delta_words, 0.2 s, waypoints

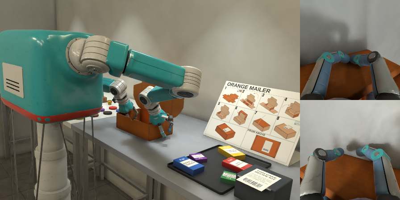R 84 424 1225, 38 88 29, -92 38 8, 36, tips 0 -24 123, 24 0 123, 0 25 123, -24 0 123. L -87 421 1403, 30 88 37, -4 -38 92, 12, tips 0 9 118, 9 0 118, 0 -16 121, -16 0 120. Base. Camera 448, 1 21 98, 100 -4 0

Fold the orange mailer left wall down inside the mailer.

R left 1 down 10 cw 1 tipright 2 close 1t500500500i499500500m500500500r500500500 L down 13 away 3 tipaway 2 ccw 1 close 12t500486489i475500479m500531476r531500476 B500500500
